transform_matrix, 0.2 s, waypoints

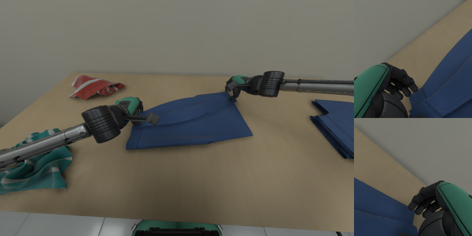R 650 -252 843, 30 2 -95, 95 4 30, 40, tips 15 19 124, 21 74 125, 4 74 125, -12 75 122, -28 77 109. L 503 150 846, 30 2 -95, -95 -5 -30, 40, tips 15 -20 124, 21 -74 125, 4 -75 125, -13 -75 121, -28 -77 109. Base. Head 0 35. Camera 190 0 1195, 66 0 -75, 0 -100 0
right matrix: -0.047 0.953 0.300 0.650 0.999 0.043 0.022 -0.252 0.008 0.300 -0.954 0.843; gripper: 0.040; thumb: 0.015 0.019 0.124; index: 0.021 0.074 0.125; middle: 0.004 0.074 0.125; ring: -0.012 0.075 0.122; little: -0.028 0.077 0.109
left matrix: 0.052 -0.951 0.304 0.503 -0.999 -0.048 0.018 0.150 -0.002 -0.304 -0.953 0.846; gripper: 0.040; thumb: 0.015 -0.020 0.124; index: 0.021 -0.074 0.125; middle: 0.004 -0.075 0.125; ring: -0.013 -0.075 0.121; little: -0.028 -0.077 0.109
base: 0.000 0.000 0.000
head: 0.000 0.612

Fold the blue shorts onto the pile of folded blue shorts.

right matrix: -0.071 0.952 0.299 0.633 0.997 0.066 0.029 -0.238 0.008 0.300 -0.954 0.849
left matrix: 0.051 -0.958 0.283 0.499 -0.999 -0.048 0.017 0.134 -0.003 -0.283 -0.959 0.851
